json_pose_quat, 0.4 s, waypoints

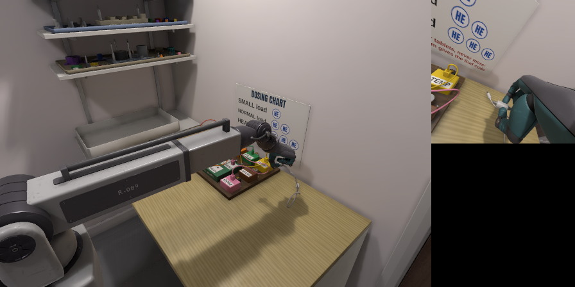R 802 -135 150, 8 2 -100, 91 -41 7, 0, tips 16 36 105, 19 57 102, 7 33 70, -8 29 64, -17 31 56. Base. Camera 99 -517 693, 60 63 -49, 72 -70 -3
{"arm": {"position": [0.802, -0.135, 0.150], "rotation": [0.015, 0.840, 0.542, 0.039], "gripper": 0.000, "thumb": [0.016, 0.036, 0.105], "index": [0.019, 0.057, 0.102], "middle": [0.007, 0.033, 0.070], "ring": [-0.008, 0.029, 0.064], "little": [-0.017, 0.031, 0.056]}, "base": [0.000, 0.000, 0.000]}

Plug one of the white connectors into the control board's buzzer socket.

{"arm": {"position": [0.747, -0.135, 0.221], "rotation": [0.091, 0.819, 0.564, -0.063], "thumb": [0.020, 0.058, 0.089], "index": [0.023, 0.040, 0.090], "middle": [0.007, 0.033, 0.069], "ring": [-0.008, 0.029, 0.063]}}
